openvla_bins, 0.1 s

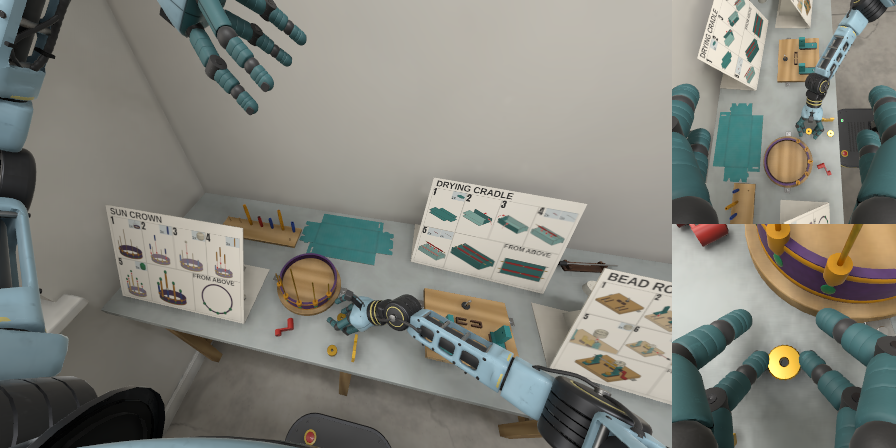R 9 264 710, -65 28 70, 38 -68 63, 43, tips 19 -29 131, 19 30 131, -19 19 134, -19 -19 134. L -76 -195 299, 73 51 45, -19 79 -58, 112, tips 19 66 131, 19 -66 131, -19 -66 131, -19 66 131. Base. Camera 732, 0 -68 -74

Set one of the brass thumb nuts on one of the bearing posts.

128 128 128 128 128 128 97 128 128 128 128 128 128 128 128 128 128 128 128 128 128 128 128 128 128 255 128 128 128 128 128 128 128 128 128 128 128 128 128 128 128
